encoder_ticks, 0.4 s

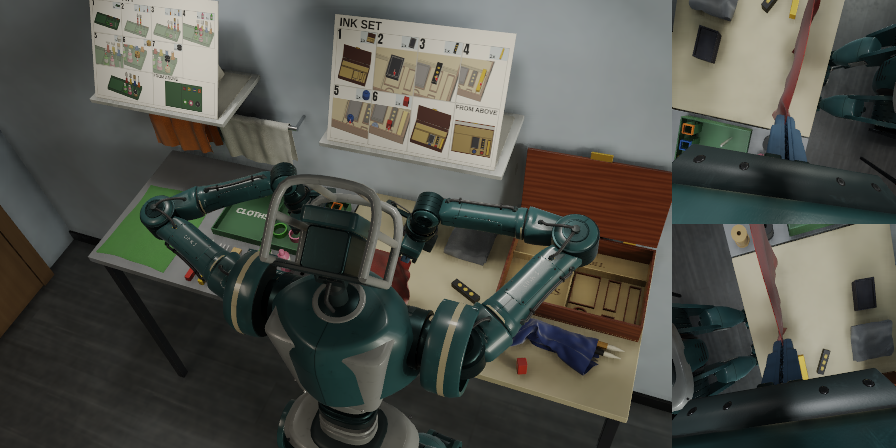R joints 104 32 -93 125 100 -68 3, 333 -11 242, 4 32 -95, 100 -2 3, 2. L joints 104 73 -93 132 108 -78 -31, 332 205 242, 3 -32 -95, -100 -1 -3, 2. Torso joints 429. Base. Camera -568 -419 1512, 56 36 -75, 39 -91 -15
3232,2417,991,3467,3181,1270,2081,2,3237,2876,984,3551,3278,1163,1698,2,429,0,0,2048

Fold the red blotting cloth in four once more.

3243,2430,1014,3488,3201,1270,2094,0,3251,2899,1005,3566,3311,1153,1697,0,429,0,0,2048
